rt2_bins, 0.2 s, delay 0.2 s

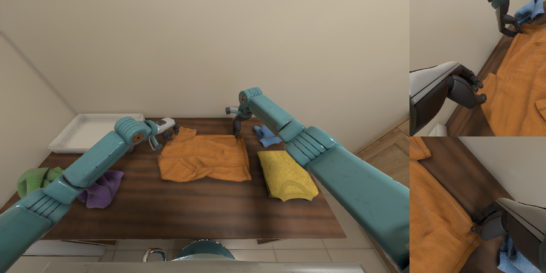R 603 -162 837, -50 0 -87, 87 0 -50, 0, tips 17 44 122, 22 57 125, 4 53 124. L 562 143 889, 23 -10 -97, -85 47 -24, 16, tips 16 -33 123, 21 -63 124, 4 -65 124. Base. Head 0 49. Camera 149 0 1354, 66 0 -75, 0 -100 0

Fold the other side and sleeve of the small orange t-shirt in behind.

0 128 128 128 128 128 128 255 128 128 128 128 128 128 128 128 128 113 132 128 135 138 111 252 129 123 126 128 131 127 128 130 128 128 128 128 128 128
